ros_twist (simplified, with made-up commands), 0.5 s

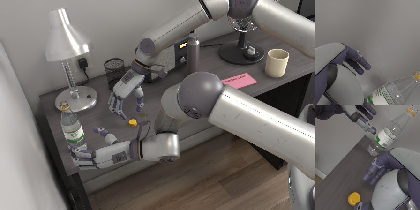R 663 -39 62, 0 -1 -100, 64 76 -1, 44, tips 16 21 137, 25 82 138, 6 82 138, -15 82 134. L 724 154 102, 94 -34 -7, -34 -94 0, 79, tips 16 -4 137, 27 -99 138, 6 -99 138, -16 -99 134. Camera 273 655 745, 29 -71 -64, -94 -33 -7

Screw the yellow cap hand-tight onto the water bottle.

right_twist: {linear: {x: -0.001, y: -0.001, z: -0.060}, angular: {x: 0.00, y: 0.00, z: 0.00}}
right_gripper: {position: 0.044}
right_thumb: {thumb_x: 0.000, thumb_y: 0.000, thumb_z: 0.000}
right_index: {index_x: 0.000, index_y: 0.000, index_z: 0.000}
right_middle: {middle_x: 0.000, middle_y: 0.000, middle_z: 0.000}
right_ring: {ring_x: 0.000, ring_y: 0.000, ring_z: 0.000}
left_twist: {linear: {x: 0.077, y: -0.038, z: -0.004}, angular: {x: 0.00, y: 0.00, z: 0.00}}
left_gripper: {position: 0.079}
left_thumb: {thumb_x: 0.000, thumb_y: 0.000, thumb_z: 0.000}
left_index: {index_x: 0.000, index_y: 0.000, index_z: 0.000}
left_middle: {middle_x: 0.000, middle_y: 0.000, middle_z: 0.000}
left_ring: {ring_x: 0.000, ring_y: 0.000, ring_z: 0.000}
